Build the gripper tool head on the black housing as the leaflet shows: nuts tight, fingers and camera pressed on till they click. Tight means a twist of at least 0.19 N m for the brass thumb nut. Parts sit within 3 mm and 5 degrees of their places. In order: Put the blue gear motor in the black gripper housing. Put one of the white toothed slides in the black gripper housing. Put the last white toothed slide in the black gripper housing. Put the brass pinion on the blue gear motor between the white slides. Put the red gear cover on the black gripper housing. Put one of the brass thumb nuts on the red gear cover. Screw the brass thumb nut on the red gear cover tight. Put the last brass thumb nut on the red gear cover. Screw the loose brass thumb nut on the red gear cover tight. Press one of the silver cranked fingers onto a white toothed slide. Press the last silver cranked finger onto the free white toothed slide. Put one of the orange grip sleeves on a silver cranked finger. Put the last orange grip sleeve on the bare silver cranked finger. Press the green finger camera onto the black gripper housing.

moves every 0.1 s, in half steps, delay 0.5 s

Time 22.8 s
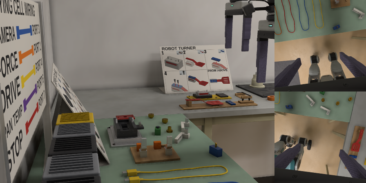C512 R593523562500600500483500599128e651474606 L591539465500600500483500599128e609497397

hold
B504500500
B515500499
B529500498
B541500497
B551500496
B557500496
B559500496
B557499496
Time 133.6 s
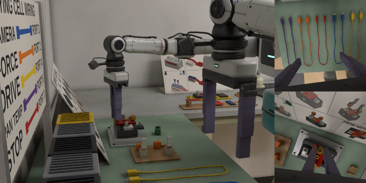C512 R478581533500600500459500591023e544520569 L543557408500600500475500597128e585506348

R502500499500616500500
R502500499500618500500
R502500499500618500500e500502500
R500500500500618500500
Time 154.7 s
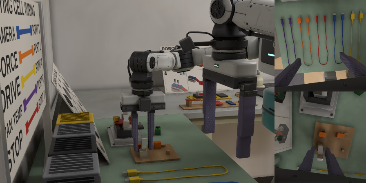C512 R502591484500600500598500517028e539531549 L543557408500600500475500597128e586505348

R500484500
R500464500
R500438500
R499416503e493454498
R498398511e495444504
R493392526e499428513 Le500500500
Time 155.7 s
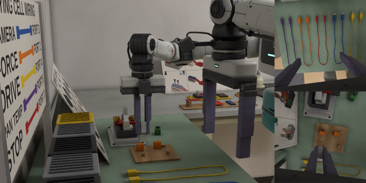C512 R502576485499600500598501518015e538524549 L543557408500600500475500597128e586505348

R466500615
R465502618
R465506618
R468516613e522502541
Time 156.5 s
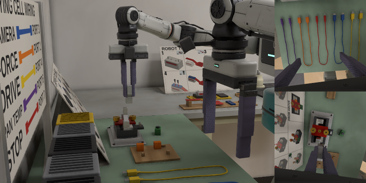C512 R491558522500600499598500518015e545510570 L543557408500600500475500597128e586505348

R499526503
hold
hold
hold
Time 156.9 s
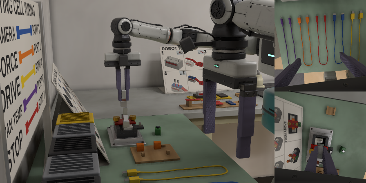C512 R484568544500600500598500517015e549513578 L543557408500600500475500597128e586505348

R499502498
R501506497
R502510499
R500510500501502502500
R500510500
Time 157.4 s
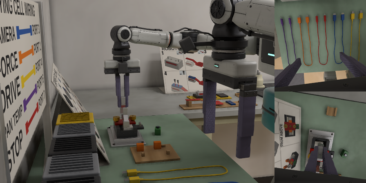C512 R484573545500600500599500517015e550516579 L543557408500600500475500597128e586505348

R500512500500500500500
R500512500
R499510498
R500510500
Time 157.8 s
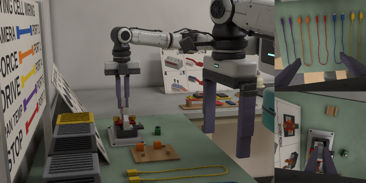C512 R484575545500600500599500516015e550517579 L543557408500600500475500597128e586505348

R500512500
R500512500
R500510500
R500510500
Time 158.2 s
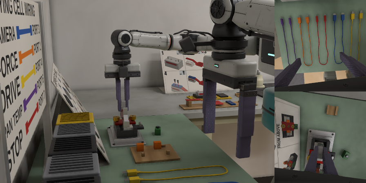C512 R484577545500600500599500516015e550518579 L543557408500600500475500597128e586505348

R500510500
hold
hold
R500502500
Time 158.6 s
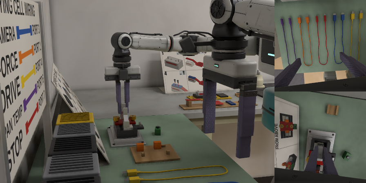C512 R484579545500600500599500516015e550519579 L543557408500600500475500597128e586505348

R500496500
hold
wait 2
R500498500500500500514
R500500500500500500511
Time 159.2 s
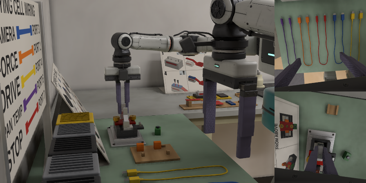C512 R484580545500600500599500516015e550519579 L543557408500600500475500597128e586505348

hold
hold
hold
hold
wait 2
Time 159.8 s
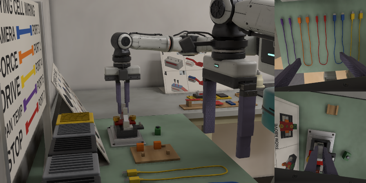C512 R484579545500600500599500516024e550519579 L543557408500600500475500597128e586505348

hold
hold
R500484500
R500470500
R499460498
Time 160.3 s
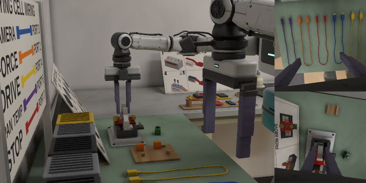C512 R484579545500600500599500516026e550519579 L543557408500600500475500597128e586505348

R502458499
R501454497
R507456489e499476496
R528468460e503482501
R550486428500500500515
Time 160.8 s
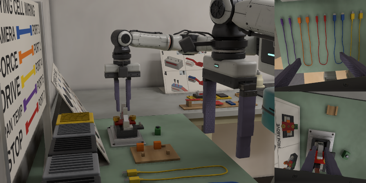C512 R484576545500600500599500516026e550518579 L543557408500600500475500597128e586505348

R562500408
R564510403
R567514400
R567516400e483502472
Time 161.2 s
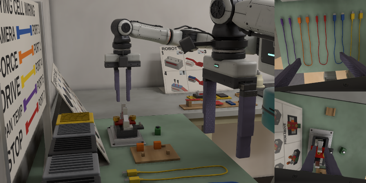C512 R485566543500600500599500516026e550513578 L543557408500600500475500597128e586505348

R564522403499498498500e478506465
R559534412e480516463
R541566440e488532475
R521590471e496540491
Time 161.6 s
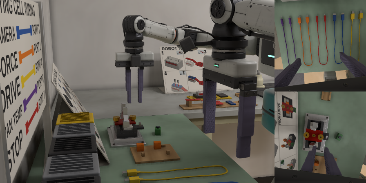C512 R497565525499600500599501516026e549514577 L543557408500600500475500597128e585506348

R507580491e502538499
R501554497e503528503
R498524501
hold
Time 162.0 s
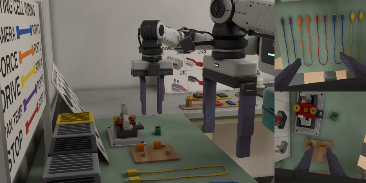C512 R511571504499600501599501517041e545516570 L543557408500600500475500597128e586505348

hold
hold
R500514500
R500528500
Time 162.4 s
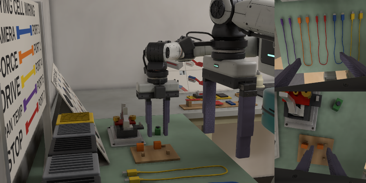C512 R514587500500600500599500517041e544523568 L543557408500600500475500597128e586505348

R500530500
R500524500
hold
R500504500
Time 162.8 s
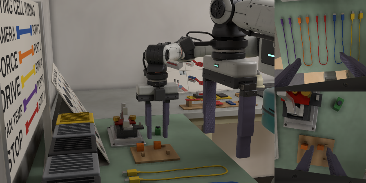C512 R514588500500600500599500517041e545524569 L543557408500600500475500597128e586505348

hold
R500500500500500500470
hold
hold
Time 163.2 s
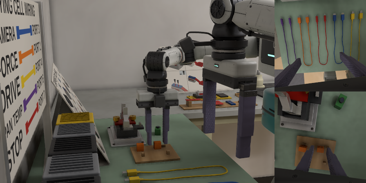C512 R514594500500600500599500517041e545526569 L543557408500600500475500597128e586505348

hold
hold
hold
hold
hold
